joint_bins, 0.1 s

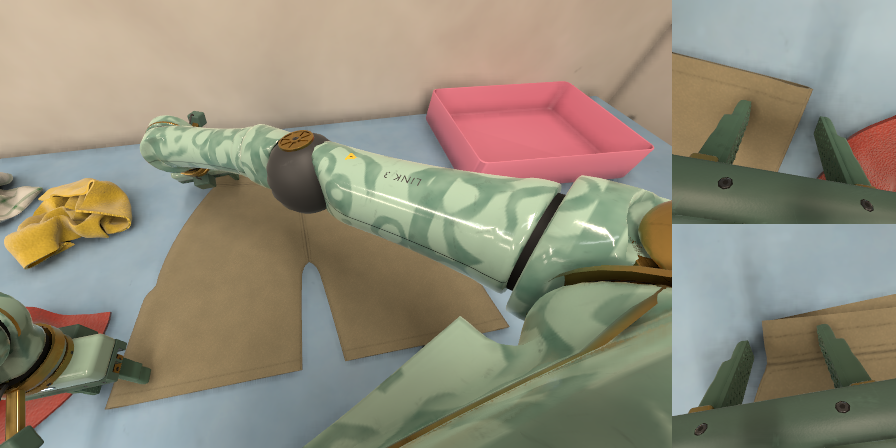R joints 88 -11 -96 19 79 -76 -94, 733 -102 21, 45 -29 -85, -42 -90 9, 60. L joints 95 48 -104 123 104 -88 77, 403 180 20, -3 -6 -100, 41 91 -7, 60. Torso joints 257. Base. Head -35 52. Camera 162 -43 484, 50 -35 -79, -57 -82 0

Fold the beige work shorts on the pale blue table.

126 119 129 109 128 135 117 139 127 128 128 128 127 128 129 139 128 128 128 128 128 128
